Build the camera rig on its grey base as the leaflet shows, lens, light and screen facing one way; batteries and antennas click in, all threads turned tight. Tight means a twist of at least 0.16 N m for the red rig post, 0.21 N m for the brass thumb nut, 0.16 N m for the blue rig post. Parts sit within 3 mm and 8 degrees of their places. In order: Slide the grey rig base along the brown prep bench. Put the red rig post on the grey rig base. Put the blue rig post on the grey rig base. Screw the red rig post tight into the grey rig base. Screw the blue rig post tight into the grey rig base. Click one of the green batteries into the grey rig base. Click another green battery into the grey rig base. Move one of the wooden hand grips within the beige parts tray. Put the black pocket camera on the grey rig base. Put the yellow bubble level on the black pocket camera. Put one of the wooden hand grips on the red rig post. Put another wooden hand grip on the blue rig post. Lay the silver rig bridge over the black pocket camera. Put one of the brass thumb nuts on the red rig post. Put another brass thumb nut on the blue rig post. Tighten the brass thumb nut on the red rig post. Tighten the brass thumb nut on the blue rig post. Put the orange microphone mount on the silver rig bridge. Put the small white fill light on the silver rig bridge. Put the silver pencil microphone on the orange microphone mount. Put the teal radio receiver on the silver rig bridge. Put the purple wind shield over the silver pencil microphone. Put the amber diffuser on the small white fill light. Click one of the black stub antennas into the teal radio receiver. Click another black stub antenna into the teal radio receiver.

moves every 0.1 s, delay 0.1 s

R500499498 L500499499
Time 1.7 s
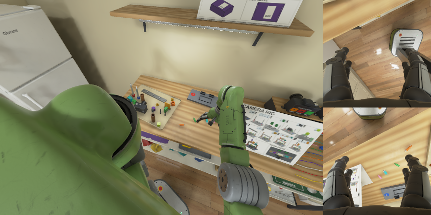C551 R573646333500600500428500570126t518426647i518574647m482574647r482426647e558598259 L442662338500600500572500430126t518574647i518426647m482426647r482574647e476620272 E544551

E490500
E465501
E432502
E401503
E382504
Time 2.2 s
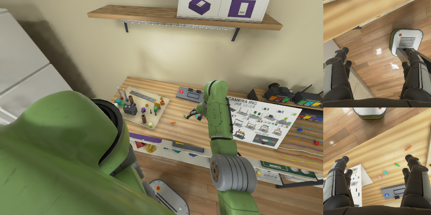C551 R547646347500600500414500551126t518426647i518574647m482574647r482426647e550598271 L418662321500600500586500449126t518574647i518426647m482426647r482574647e467620265 E530551

E379504
E395504
E426503
hold
hold
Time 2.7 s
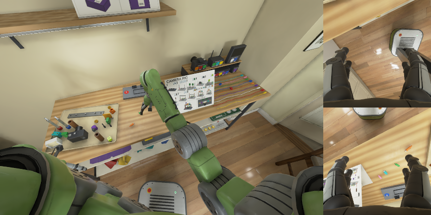C552 R484646354500600500400500501126t518426647i518574647m482574647r482426647e523598289 L384662268500600500600500499126t518574647i518426647m482426647r482574647e455619243 E501552

hold
hold
hold
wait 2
B502501502
B510503508
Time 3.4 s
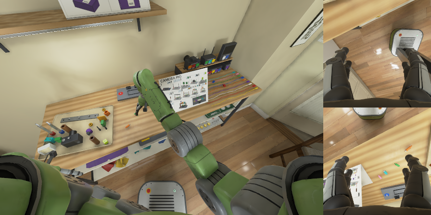C552 R482646354500600500400500500126t518426647i518574647m482574647r482426647e523598290 L384662267500600500600500500126t518574647i518426647m482426647r482574647e454619243 E500552

B520507516
L500501502 B530511523
B539515530
B545517535
B549518538
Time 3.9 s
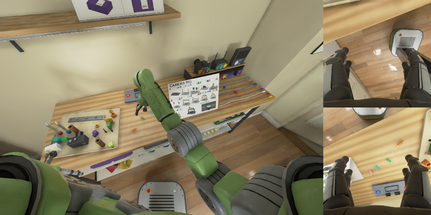C552 R482646355500600500400500500126t518426647i518574647m482574647r482426647e522598291 L384662267500600500600500500126t518574647i518426647m482426647r482574647e454619244 E500552

R499500500 B551519540
B550519540
B547518537
B542516533
B535513528
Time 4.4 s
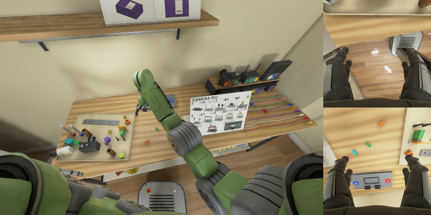C552 R482646353500600500400500500126t518426647i518574647m482574647r482426647e523597289 L384662266500600499600500500126t518574647i518426647m482426647r482574647e455619242 E500552

B526510521
B517506514
hold
hold
hold
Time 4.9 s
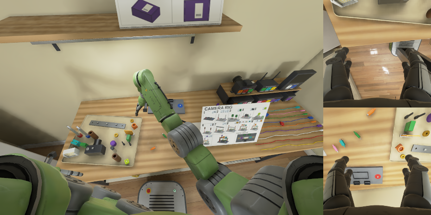C552 R483646353500600500400500500126t518426647i518574647m482574647r482426647e524598288 L385662265500600500600500500126t518574647i518426647m482426647r482574647e456619241 E500552

hold
hold
hold
hold
hold
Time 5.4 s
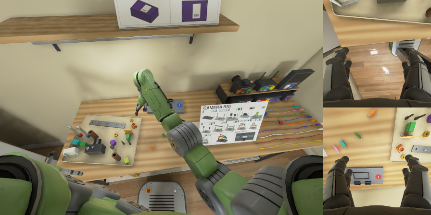C552 R483646354500600500400500500126t518426647i518574647m482574647r482426647e523597289 L384662266500600499600500500126t518574647i518426647m482426647r482574647e455619242 E500552

hold
L502498497
R505500501501500500500t500503500i500498500m500498500r500502500 L501499503500502500500t500497500i500503500m500503500r500497500
R519509516505502500500t500505500i500495500m500495500r500505500 L500499526498511500500t500495500i500505500m500505500r500495500
R536518532510504500500e507509501 L501497549496520501500t500495500i500505500m500505500r500495500e480502510
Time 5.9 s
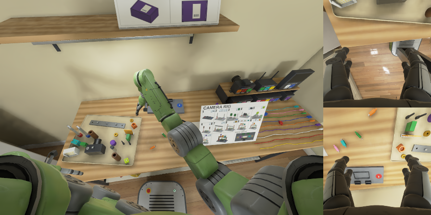C552 R488649360501600505400501502124t518430647i518570647m482570647r482430647e524599291 L384662274500600497599500488124t518570647i518430647m482430647r482570647e453619244 E500552

R544521539513505500500t500504500i500496500m500496500r500504500e511504500 L505497559496524501500t500496500i500505500m500504500r500495500e478502515
R546521538513505500500t500503500i500496500m500496500r500504500 L509497559496524501500t500497500i500505500m500505500r500495500e481500519
R546521537514505500500t500503500i500496500m500496500r500504500 L514497557497524502500t500497500i500504500r500496500
R546521537514505499500t500503500i500496500m500496500r500504500 L519497556497523502500t500497500i500504500m500504500r500496500
R545519537514506498500t500503500i500496500m500496500r500504500 L526497554498523502500t500497500i500504500m500504500r500496500
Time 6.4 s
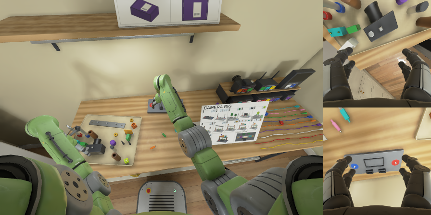C552 R510659379503597526401500511114t518435647i518564647m482564647r482436647e535607290 L389660303495599490587500450113t518565647i518436647m482436647r482564647e443618254 E500552

R545521538513506498500t500503500i500496500m500496500r500504500 L531498551498524502500t500497500i500504500m500504500r500496500
R545521538513505498500t500503500i500496500m500496500r500504500 L535499548498524503500t500497500i500504500m500504500r500496500
R545521538514505498500t500503500i500496500m500496500r500504500e508510504 L538498547498525503500t500497500i500504500m500504500r500496500e505496521
R544521538514505498500t500503500i500496500m500496500r500504500 L541498544498526503500t500497500i500504500m500504500r500496500
R541519535513505498500t500503500i500496500m500496500r500504500 L543498542498526504500t500497500i500504500m500504500r500496500
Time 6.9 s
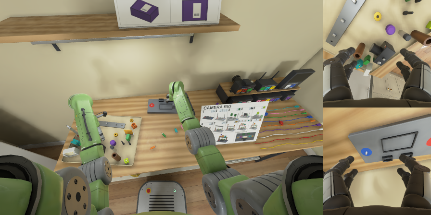C552 R536672403511587549402500522102t518440647i518558647m482558647r482442647e542614295 L410660332483598489550499413101t518560647i518443647m482442647r482557647e444617266 E500552

R533515527510504498500t500503500i500496500m500496500r500504500 L545499539499528505500t500497500i500504500m500504500r500496500
R522509518507502498500t500503500i500496500m500496500r500504500 L547499536499530505500t500497500i500504500m500504500r500496500
R511503508505501499500t500503500i500496500m500496500r500504500 L549499530500533505500t500496500i500504500m500504500r500496500
R504500501t500503500i500496500m500496500r500504500 L548498525501535506500t500496500i500504500m500504500r500496500
Rt500504500i500496500m500496500r500504500 L545498524501535506500t500496500i500504500m500504500r500495500
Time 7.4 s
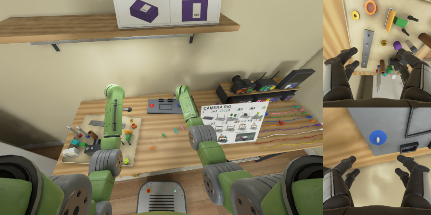C552 R544676410514582556403500525092t518445647i518552647m482552647r482448647e545616298 L436660351469595503490500400090t518554647i518448647m482448647r482552647e453620274 E500552

Rt500504500i500496500m500496500r500504500 L542499526502535506500t500497500i500505500m500505500r500495500
Rt500504500i500496500m500496500r500504500 L540499533503536506500t500497500i500505500m500505500r500495500
Rt500503500i500496500m500496500r500504500 L538499539503536505500t500496500i500505500m500505500r500495500
Rt500503500i500496500m500496500r500504500 L535499544504534504500t500496500i500505500m500505500r500495500
Rt500504500i500496500m500496500r500504500 L533500546505532504500t500496500i500505500m500505500r500495500
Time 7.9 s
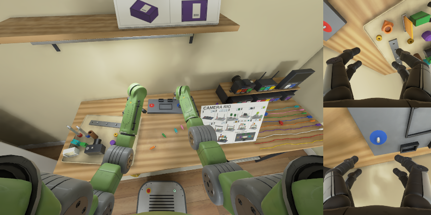C552 R544676410514582556403500525081t518450647i518547647m482547647r482453647e545616298 L457659373469591529431500427078t518549647i518455647m482455647r482545647e461624281 E500552

Rt500504500i500496500m500496500r500504500 L532502547505531504500t500496500i500505500m500505500r500495500
Rt500504500i500495500m500495500r500504500 L531507546506531503500t500496500i500505500m500505500r500495500
Rt500503500i500495500m500495500r500505500 L530516544506530501500t500496500i500505500m500505500r500495500
Rt500503500i500495500m500495500r500505500 L528523542506528501500t500496500i500505500m500505500r500495500
Rt500504500i500495500m500495500r500505500 L526527540506526501500t500496500i500505500m500505500r500495500
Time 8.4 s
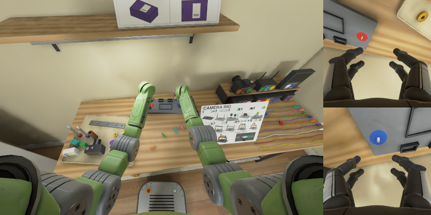C552 R544676410514582556403500525070t518455647i518541647m482541647r482459647e545616298 L473666396485587548405499470067t518544647i518461647m482461647r482538647e465624292 E500552

Rt500504500i500495500m500495500r500505500e499509503 L523527537506524500500t500495500i500505500m500505500r500495500
Rt500504500i500495500m500495500r500505500e499509503 L517520528505519499500t500495500i500505500m500505500r500495500
Rt500505500i500495500m500495500r500505500e499506502 L510513518503513499500t500495500i500505500m500505500r500495500e499496508
Rt500505500i500495500m500495500r500505500 L504506508502507499500t500495500i500505500m500505500r500495500
Rt500505500i500495500m500495500r500505500 Lt500495500i500505500m500505500r500495500
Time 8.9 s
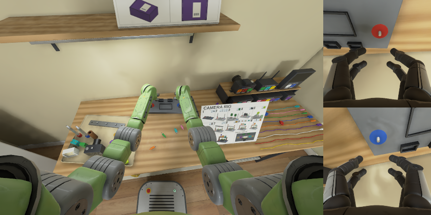C552 R544675410514582556403499525055t518462647i518534647m482534647r482466647e545618297 L483675410500583556400500501051t518536647i518469647m482468647r482531647e466620299 E500552

Rt500505500i500494500m500495500r500505500 L498499499t500495500i500505500m500505500r500495500
Rt500505500i500494500m500494500r500506500 Lt500495500i500505500m500505500r500495500
Rt500505500i500494500m500494500r500506500 Lt500495500i500505500m500505500r500495500
Rt500506500i500494500m500494500r500506500 Lt500494500i500505500m500505500r500495500
Rt500506500i500494500m500494500r500506500 L500500498t500494500i500505500m500505500r500495500
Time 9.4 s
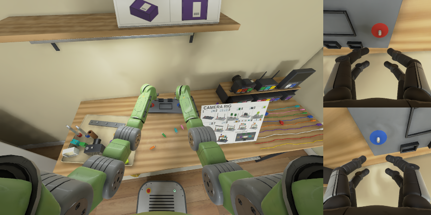C552 R544675410514582556403500525039t518470647i518525647m482526647r482474647e545618298 L482675410501583556400500501036t518528647i518476647m482475647r482524647e465620299 E500552

Rt500506500i500494500m500494500r500506500 Lt500494500i500505500m500505500r500495500
Rt500506500i500494500m500494500r500506500 Lt500494500i500505500m500505500r500495500
Rt500506500i500494500m500494500r500506500 Lt500494500i500505500m500505500r500495500
Rt500506500i500494500m500494500r500506500 Lt500494500i500505500m500505500r500494500
Rt500506500i500494500m500494500r500506500 Lt500494500i500505500m500505500r500495500
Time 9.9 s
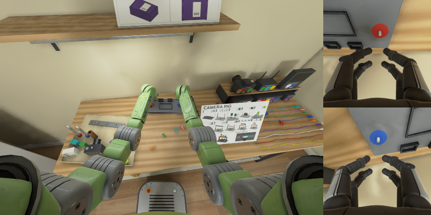C552 R544675410514582556403499525021t518480647i518517647m482517647r482483647e545618298 L482675410501583556400500501020t518518647i518483647m482482647r482517647e465621299 E500552

Rt500506500i500494500m500494500r500506500 L499499499t500494500i500505500m500505500r500494500
Rt500506500i500494500m500494500r500506500 Lt500494500i500506500m500505500r500494500
Rt500506500i500494500m500494500r500506500 Lt500494500i500506500m500506500r500494500
Rt500506500i500494500m500494500r500506500 Lt500494500i500506500m500506500r500494500
Rt500506500i500494500m500494500r500506500 Lt500494500i500506500m500506500r500494500
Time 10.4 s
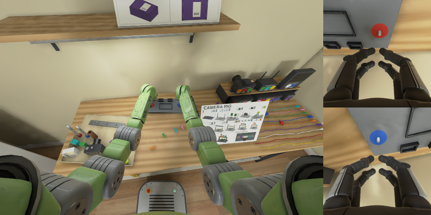C552 R544675410514582556403500525005t518488647i518509647m482510647r482490647e545618298 L482675410501583556400500501004t518510647i518490647m482489647r482509647e465621299 E500552

Rt500506499i500495499m500494499r500506499 Lt500494500i500506500m500506500r500495500
R499506499t500506499 L500506499t500496499i500505498m500505498r500495498
R498517500499500499500t500504498i500493497m500493497r500507497 L499517499500499500500t500486493i500521489m500521489r500479489
R497523500t500514493i500478488m500478488r500522488 L498523499t500481490i500527485m500527485r500473485
R498521500500499500500t500509496i500485493m500485493r500515493 L498520500t500489494i500516492m500516492r500483492
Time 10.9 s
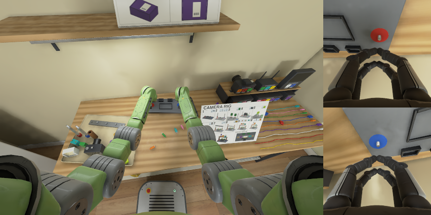C552 R543683410514582555403501524000t518494646i518504646m482505647r482495646e544618299 L482683410500583555400500500000t518505646i518495646m482494646r482504646e465621300 E500552

R499514499t500503499i500494498m500494498r500506498 L498514499501499500500t500497498i500505498m500505498r500495498
Rt500502499i500496498m500495498r500505498 Lt500498499i500504498m500504498
Lr500496497
R500499498t500502498m500495497r500505497
L500499499t500497498m500505498
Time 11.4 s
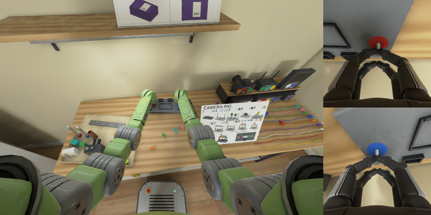C552 R543685410514582556403500524000t518492646i518505646m482506647r482494647e544619300 L481685410500583556400500499000t518506647i518494647m482493646r482506646e465622300 E500552

Li500504498r500495498
R499500497 L500500498m500504498r500495498
R496501494r500505498 L499500494
R496501492 L499501489499500500500
R498500490t500508497i500489495m500488494r500513494 L499501486t500488494i500517491m500517491r500482491
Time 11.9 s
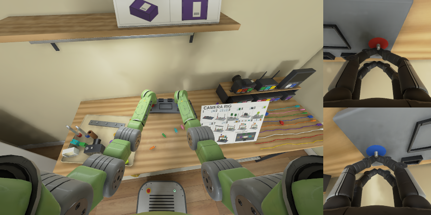C552 R542686409514582556403500524000t518492646i518504646m482506646r482494646e544620298 L481686408500583556400500499000t518507646i518494646m482493646r482506646e465623298 E500552

R499500488499500500500t500520489i500472482m500471481r500529481 L500501481498500500500t501478487i500529481m500530481r500470480
R499500483497500500500t500530480i500460467m500458466r500542466 L500501471496500501500t501469480i500540469m500540470r500460469
R499500478497500501500t501530479i500459465m500457465r500542465 L501501461495500501500t501467477i500542465m500542466r500458465
R499500473497500501500r500542466 L501501454494500500500i500540466m500542466
R499500470496500501500 L501502451494500500500
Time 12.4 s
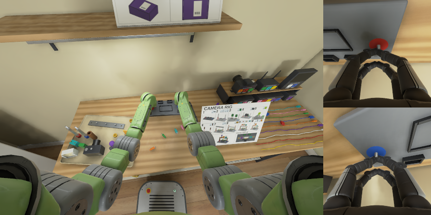C553 R542686400513584553403500523000t517495645i518503646m482504645r482495645e544623290 L481684393500585552400500499000t514504646i518497645m482495645r482504645e464629285 E500552

R498500470496501501500t501529480i500458465r500543466 L500507450493501500500t504471480i500539468m500541468r500459467
R497501472496501501500e500502494 L501508451492500500500t505469478i500540468m500542467r500458466e497513476
R497501473496500501500e500502489 L503507454492500500500i500540467m500542466e498511478
R498506474495500500500t502526482m500458466r500542466e501505489 L502500467495500500500
R498508477m500458467 L502500474496500500500r500457465
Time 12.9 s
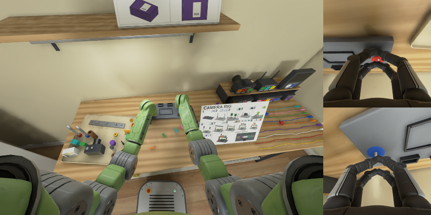C552 R541684394513585551403500524000t515496645i518503646m482504645r482495645e545626285 L482687375500590544400500500000t516505646i518497645m482495645r482504645e462636273 E500552

R497508479495500501500t504529480m500458466 L502500479497500500500
R499503487t502528480 L501500484497500500500
R500500496498500500500i500457464 L500499493
R501499504 L500498502
R501492507i500457463 L500492506r500458465
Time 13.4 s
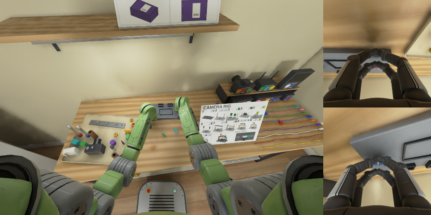C552 R541686390512588547403501524000t517496645i518504647m482504645r482495645e545627284 L483686370500591541400500500000t516505646i518497645m482495645r482504645e461636271 E500552

R501482505 L500482505t503474482i500534474m500535474r500464473
R501471502 L500472502t503481487i500526482m500528482r500472481
R501464499t501527480 L500465499t503487492i500517490m500519489r500481489
R500469498t501522485i500463472m500464474r500536474 L500470498t502494496i500507496m500509495r500491495
R499485498t501516489i500471480m500472481r500528481 L500485498t502500499i500499500m500501499r500499499
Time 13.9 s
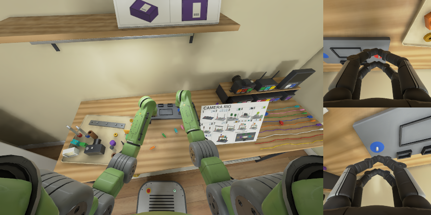C552 R541672390512588547403500524000t517496644i518504647m482504645r482495646e545623285 L483672371500591541400500500000t517507646i518496645m482494645r482505646e462633273 E500552

Rt501509494i500480488m500481489r500519489 Li500499500m500501499
Rt501502498i500490494m500491495r500509495 Lm500501499
Rt501497500i500499499m500499499r500501499
Ri500500499
Rm500499499 Lt500505501i500495502m500495501r500504501
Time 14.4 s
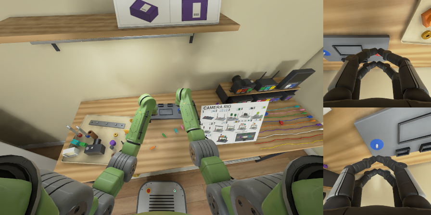C552 R541672390512588547403501524000t518491645i518505646m482506646r482493646e545623285 L483672371500591540400500500000t518508646i518494645m482492645r482506646e462632273 E500552

R500498497 L500498498t500502501i500498502m500498501r500503501
Rt500496502i500503502m500502501r500498501 Lt500501501i500499501
Li500502500r500500501
R500499499t500498501i500502501 Lt500497500m500502500r500499500
Rt500501500i500499500m500499500r500501500 Lt500497500i500502500m500502500r500498500
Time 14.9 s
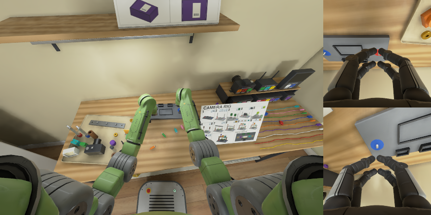C552 R541672390512588547403501524004t518488646i518507647m482508647r482492647e545623284 L483672371500591540400500500000t518508647i518493647m482491646r482508647e462632273 E500552

L500500502501500500500t500504500i500494500m500496500r500505500
Rt500502500m500498500r500502500 L499502518504499500500t500510500i500489500m500490500r500511500
Rt500509496i500483491m500485492r500515492 L499505536506499500500t500514500i500486500m500487500r500514500
Rt500499501i500499500m500499500r500501500 L499507545508499500500t500510500
Rt500502501m500499500r500501500 L499507547509499500500t500505500
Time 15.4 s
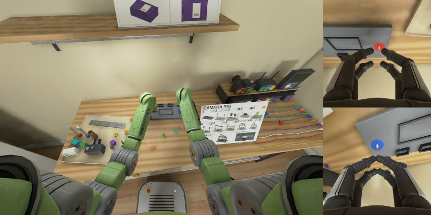C552 R541672390512588547403501524000t518490646i518504646m482507646r482493646e545623284 L483675387499587549400500498025t518521647i518480647m482479646r482520647e463631281 E500552

Rt500501501i500502501m500500501r500500501 L499506546509499500500m500498500
Rt500504500 L499505545509499500500t500499500r500500499
Rt500503499i500495498m500497498r500503498 L499506544509499500500m500501500r500499500
Rt500515492i500477487m500478487r500522487 L499508542508499500500
Rt500526483i500462472m500463473r500537473 L499519534507500500500
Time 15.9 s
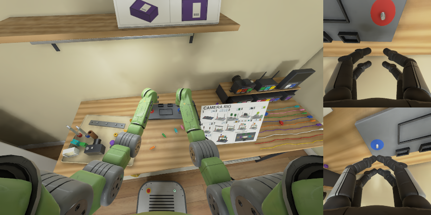C552 R541671390512588547403501524000t518493646i518504647m482506646r482494646e545623284 L482679410498581559400500496026t518521647i518479647m482479646r482521647e466623298 E500552

Rt500521487i500469479m500470480r500530480 L499529522505500500500
Rt500513493i500479488m500480489r500520489 L499529509
Rt500505497i500489494m500490495r500510495 L500522501
Rt500499499i500498498m500499499r500501499 L500512498501500500500
Rt500499499i500498499m500499499r500501499
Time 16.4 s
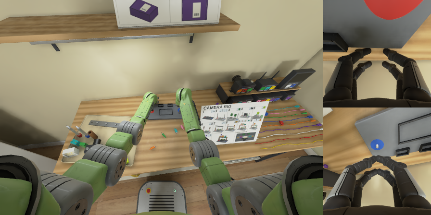C552 R541672390512588547403501524000t518492645i518504646m482506645r482494646e545623284 L482691416498578563400500496026t518521647i518479647m482479646r482521647e467619305 E500552

Ri500498499m500499499
hold
L499500498
L498499495
L497499492
L497499489499499500500i500500499
